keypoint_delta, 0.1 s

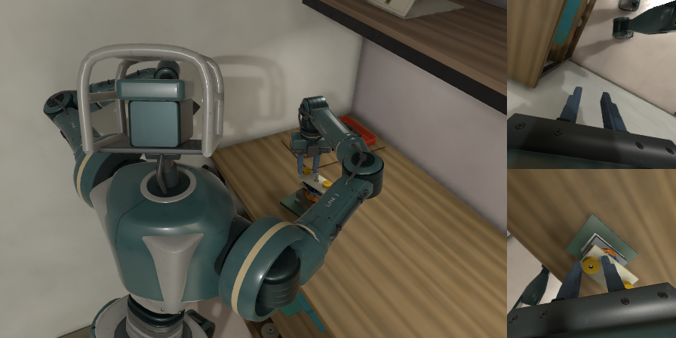R 166 790 1000, 0 100 0, 100 0 7, 34. L -224 709 1037, 0 100 0, -75 0 -66, 32. Base. Camera 930, 0 62 78, 100 -1 0

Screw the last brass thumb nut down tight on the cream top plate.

R499501500513499501489499499 L500500500 B500500500
